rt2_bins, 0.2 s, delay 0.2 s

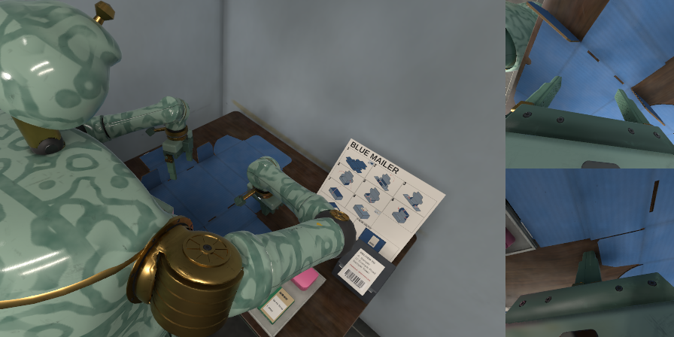R 531 -150 734, 17 -6 -98, 28 96 -1, 0. L 495 162 791, -9 -11 -99, 98 19 -11, 100. Base. Camera -44 -363 1532, 64 31 -71, 50 -86 8

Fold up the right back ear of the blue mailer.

0 128 129 128 128 128 128 255 130 128 115 130 122 97 23 128 128 128
